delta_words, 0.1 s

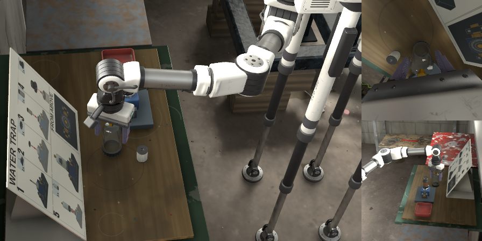R -92 1260 1009, 0 100 1, -95 0 30, 66. Base. Camera 1338, 6 76 65, 100 -7 0

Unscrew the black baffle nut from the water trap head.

R up 19 cw 8 B500500500
